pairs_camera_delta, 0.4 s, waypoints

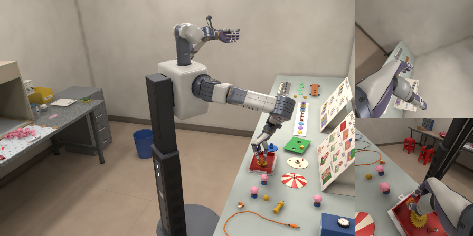R 457 220 1633, 11 99 -3, -99 11 -6, 4, tips 15 33 124, 16 58 126, 7 45 63, -10 43 56, -22 42 51. L 382 -546 1904, 98 -4 -17, -16 7 -98, 96, tips 15 12 123, 21 -106 124, 4 -106 125, -13 -107 122, -28 -104 102. Base. Camera 990, -8 -91 -42

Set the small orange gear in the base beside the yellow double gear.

R: position x=+0 y=+1 z=+1 rotation rx=-0.4 ry=-2.5 rz=-0.6 grip=-4 thumb thumb_x=+1 thumb_y=+10 thumb_z=-3 index index_x=+2 index_y=-11 index_z=-4 middle middle_x=+0 middle_y=+0 middle_z=+1 ring ring_x=+0 ring_y=+0 ring_z=+0 little little_x=+1 little_y=-1 little_z=+0 | L: position x=+0 y=+0 z=+0 | base forward=+0 left=+0 turn_left=+0.0
